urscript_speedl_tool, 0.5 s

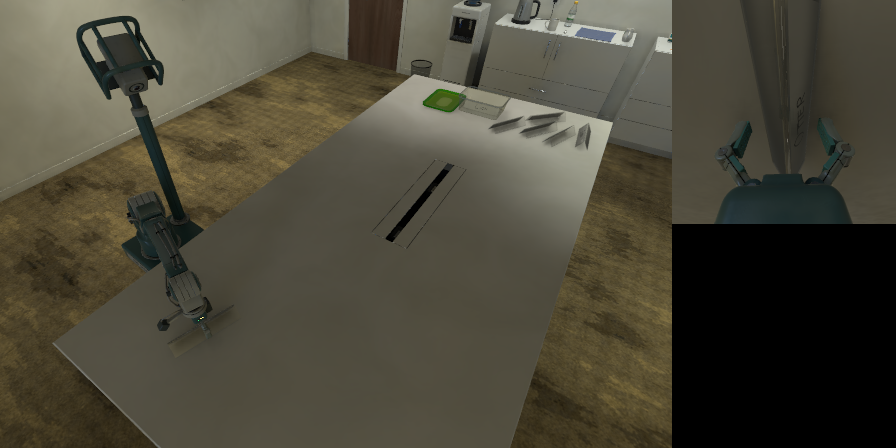R -402 1018 635, 1 100 0, -63 1 77, 70. Base. Camera 1044, 0 68 73, 100 0 0

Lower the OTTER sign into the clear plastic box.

speedl(in_tool([0.003, 0.000, 0.048, 0.00, 0.00, 0.00]), a=5)
rq_move(0)
set_base([0.000, 0.000, 0.000])
